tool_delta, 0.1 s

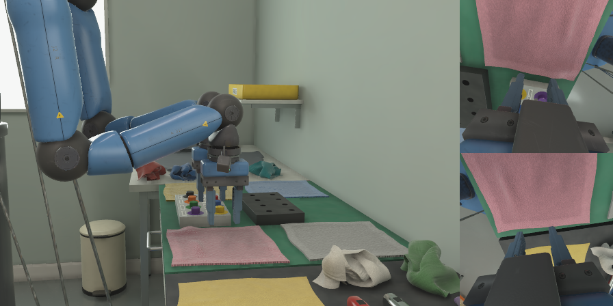R -10 284 943, 0 100 0, 98 0 18, 44. L -43 283 1125, 0 100 0, -98 0 -19, 44. Base. Camera 1181, 0 15 99, 100 -1 0

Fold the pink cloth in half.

R501502511 L501498511 B500500500
